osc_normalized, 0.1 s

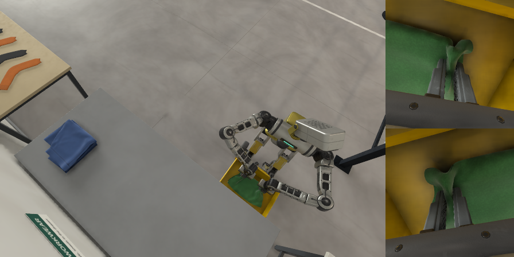R 371 -104 702, 0 0 -100, 4 100 0, 12. L 378 58 702, 0 0 -100, 4 100 0, 13. Base. Camera 911 -289 2217, -37 -21 -91, -59 81 6

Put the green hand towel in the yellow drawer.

[-0.001, 0.001, -0.007, 0.000, 0.000, 0.000, 0.88, 0.000, 0.000, -0.006, 0.000, 0.000, 0.000, 0.87, 0.000, 0.000, 0.000]
